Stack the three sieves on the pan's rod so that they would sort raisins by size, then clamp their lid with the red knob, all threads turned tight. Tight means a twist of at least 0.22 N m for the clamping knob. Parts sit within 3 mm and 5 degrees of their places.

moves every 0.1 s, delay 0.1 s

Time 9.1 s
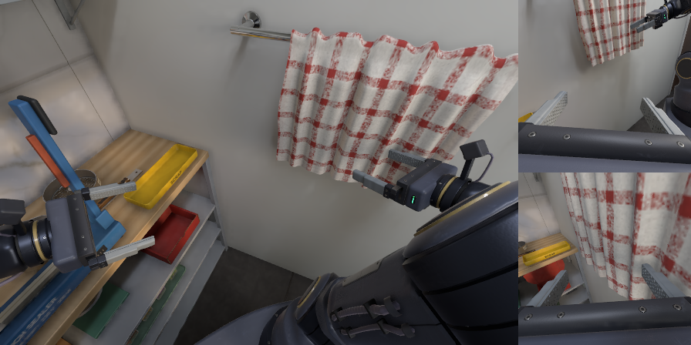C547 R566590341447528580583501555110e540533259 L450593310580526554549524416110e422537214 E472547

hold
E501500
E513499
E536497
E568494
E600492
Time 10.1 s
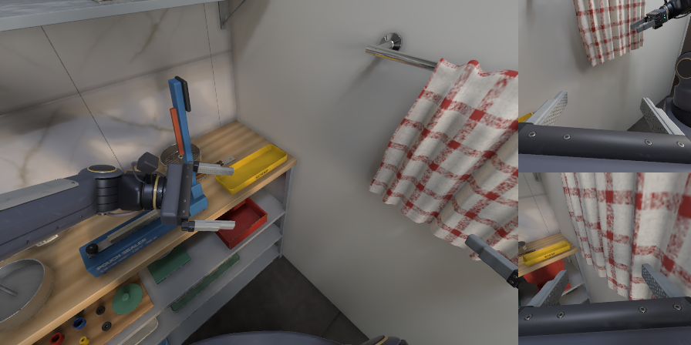C544 R619591284503528596600501497110e551534232 L507594326596526498492524403110e429538263 E507544

E646488
E627489
E600492
E565495
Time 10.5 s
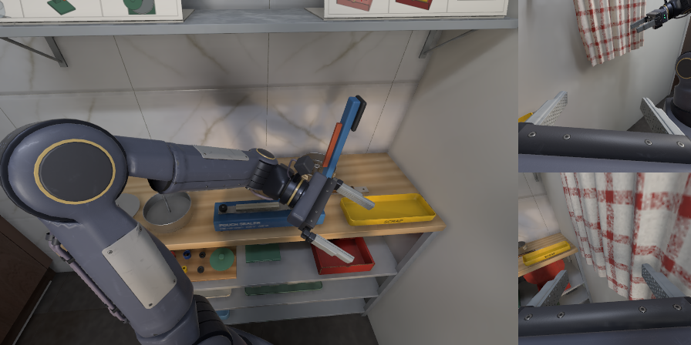C541 R630593207557528577580501440110e545536204 L562595306578526443438524426110e463539299 E542541

hold
hold
hold
hold
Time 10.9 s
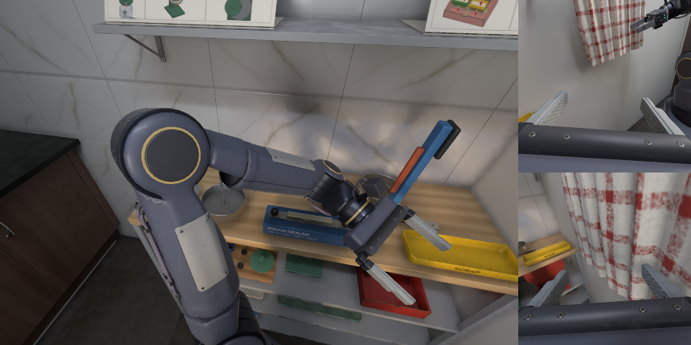C540 R625593186569528566569501427110e540536197 L574595295567526431426524437110e475540305 E552540

hold
hold
L499500502500500500460
L498504512500497502460
L496508524501494505460
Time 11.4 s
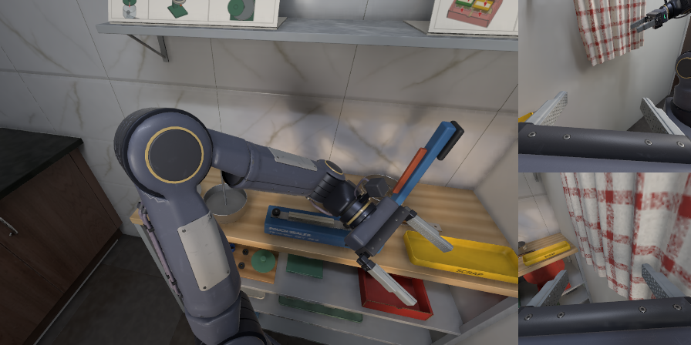C540 R625593186570528566569501427110e540536197 L574596297568527432427523436110e475540305 E552540

L493513538502492508500
L491516548502490510460
L490518554502488511467
L490519555502488511500
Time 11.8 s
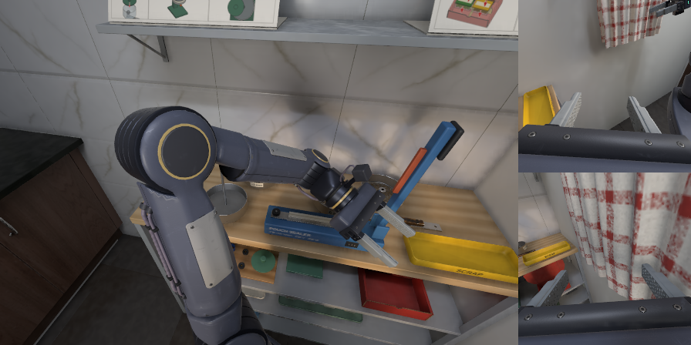C540 R625593186570528566569501427110e540536197 L571602315572538442434515427054e477540306 E552540

L490520556502488511500
L490519554502488511500
L489519556502487511500
L490518554502488511500
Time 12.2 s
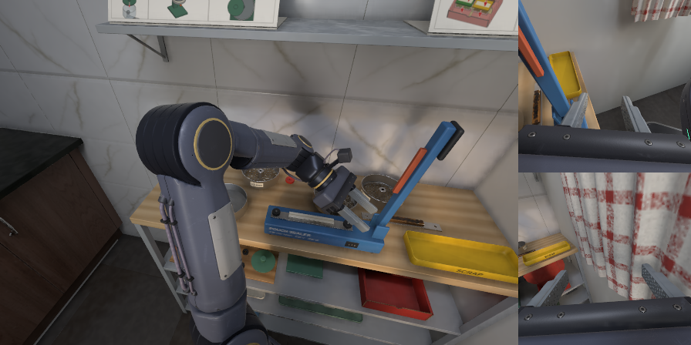C540 R625593186570528566569501427110e540536197 L566611339574551457446507416050e483541311 E552540

L489519555502488511500
L489519555503488511500
L489518555503488511500
L489518555502488511500
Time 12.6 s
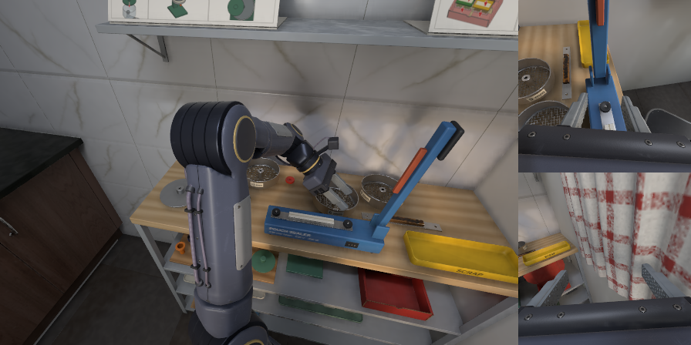C540 R625593186570528566569501427110e540536197 L562619363571564471461502408050e491543318 E552540

L489520555502488511500
L490521553503488510500
L496525548503488510500
L502529538502490509500
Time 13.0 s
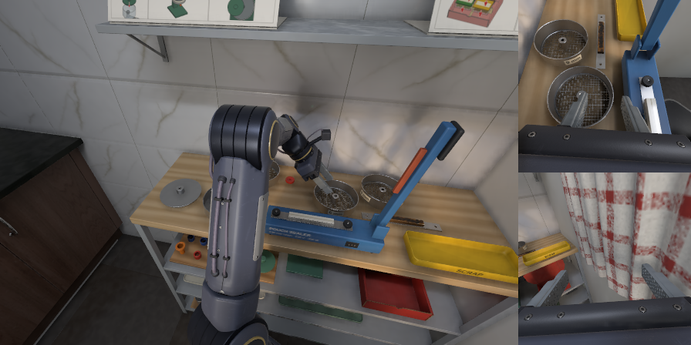C540 R625593186570528566569501427110e540536197 L558628385564575485477500403050e500550327 E552540

L508528523501493506500
L510522510501497502500e517511509
L507511501
hold
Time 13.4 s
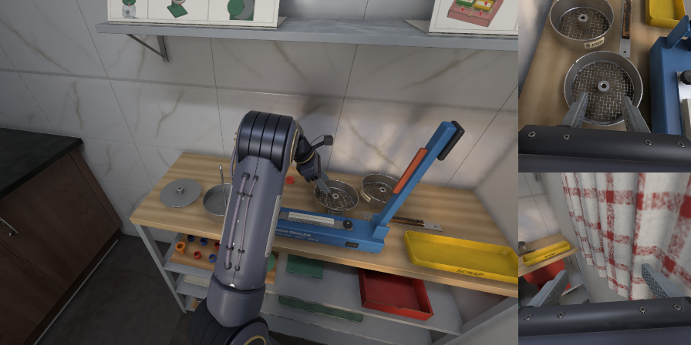C540 R625593186570528566569501427110e540536197 L561638392561579489483500402050e507555332 E552540

hold
hold
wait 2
L500498499
L500498498
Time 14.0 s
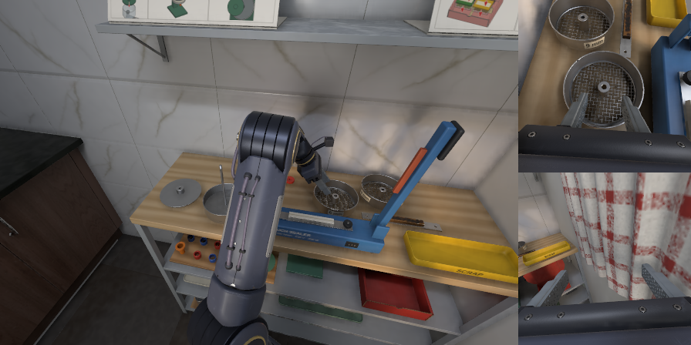C540 R625593186570528566569501427110e540536197 L561638392561579489483500402050e507554332 E552540

hold
hold
hold
L505507499
L512516498
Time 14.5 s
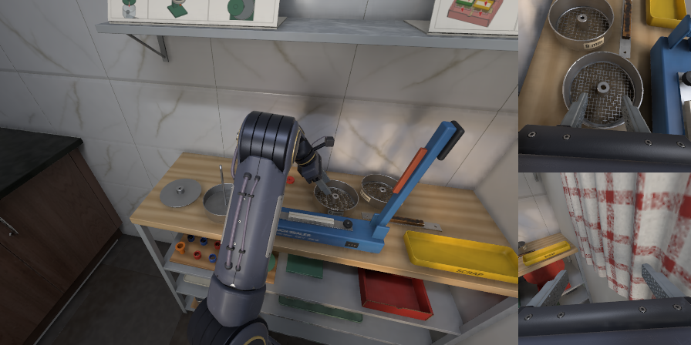C540 R625593186570528566569501427110e540536197 L562638392561579489483500402050e508555332 E552540

L518523497
L518524496
L515521496
L511513498500500500460
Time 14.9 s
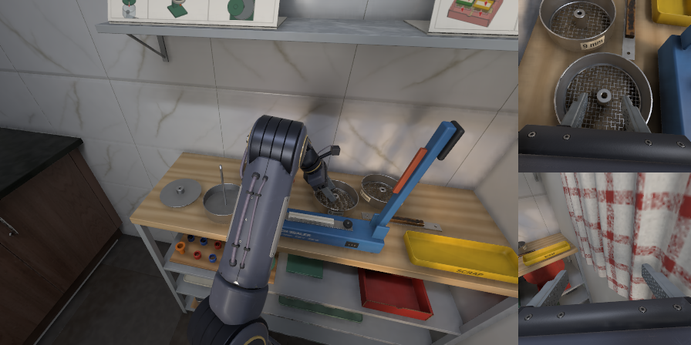C540 R625593186570528566569501427110e540536197 L569647390561579489482500402050e513559335 E552540

L506507499500500500460
L502503499500500500460
L500500499501500500460
hold
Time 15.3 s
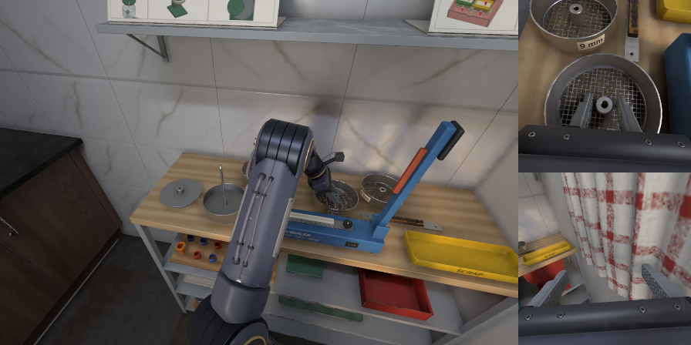C540 R625593186570528566569501427110e540536197 L571651390561579489482499402023e514560336 E552540

hold
hold
hold
L499487499
L499474499500498499500
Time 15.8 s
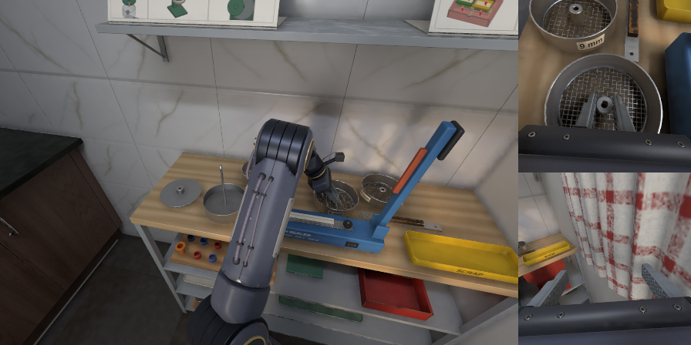C540 R625593186570528566569501427110e540536197 L571649390560579489482500402023e514559335 E552540

L497459499500492499500
L492452499500486500500
L482454496500483500500
L471461493500481500500
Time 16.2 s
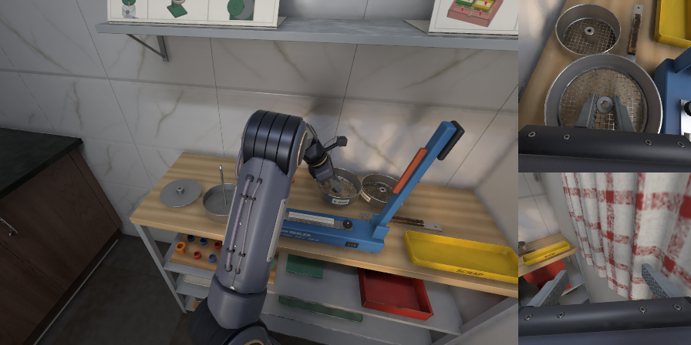C540 R625593186570528566569501427110e540536197 L568631390562579500500500400023e506549325 E552540

L459470490500481500500
L452478487500482500500
L448482485500482500500
L448483485500483500500
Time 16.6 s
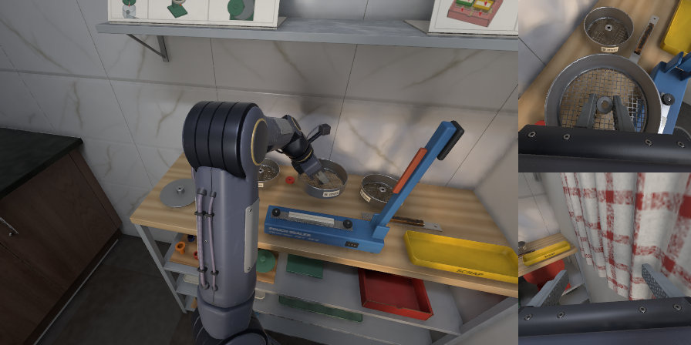C540 R625593186570528566569501427110e540536197 L549621385560578517527500404023e487540310 E552540

L447484485500483500500
L448484486499483500500
L448484486499485500500
L447483485500487501500
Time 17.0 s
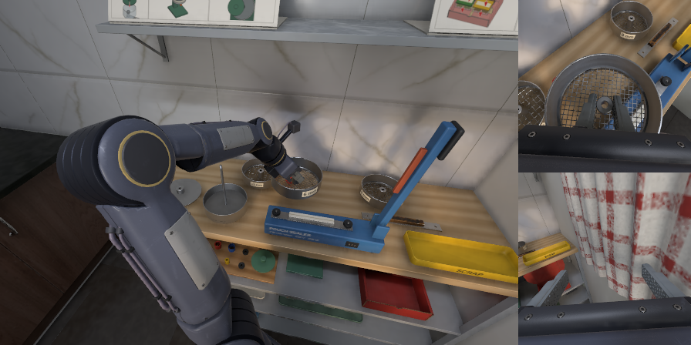C540 R625593186570528566569501427110e540536197 L527615379554578531550499413023e458543297 E552540

L446482485500487501500
L448480486500487501500
L449479487500485501500
L451479489500483501500e486509458
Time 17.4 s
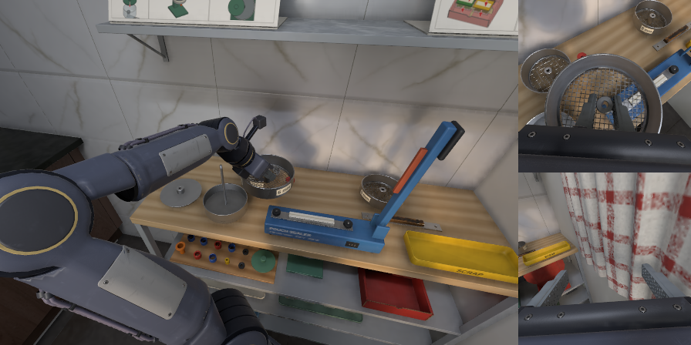C540 R625593186570528566569501427110e540536197 L505607373547578541566500425023e444549279 E552540

L461479492500481500500e499503465
L469480497500481500500e515494470
L469482505500481501500e527488478
L465485512500482501500e530486488
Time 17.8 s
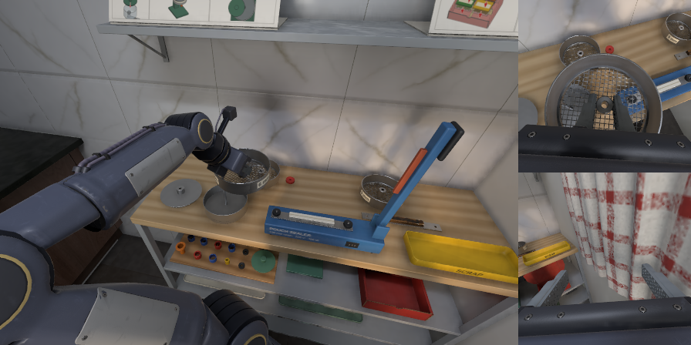C540 R625593186570528566569501427110e540536197 L489599372533578553585500447023e448548266 E552540

L465494514500485500500e525488497
L466502513500488500500
L471508511500490500500
L478509508500493500500
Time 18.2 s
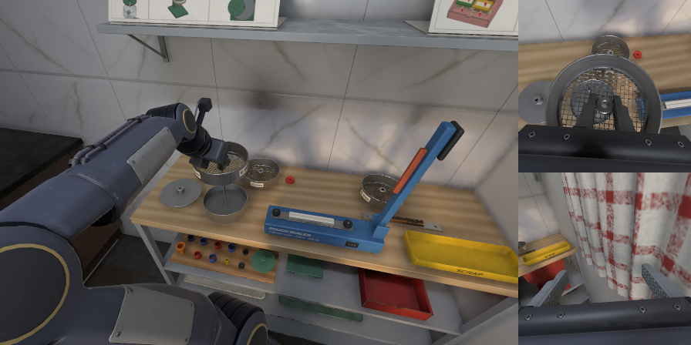C540 R625593186570528566569501427110e540536197 L475599377523579557593499463023e455544266 E552540

L487506505500496501500
hold
hold
hold
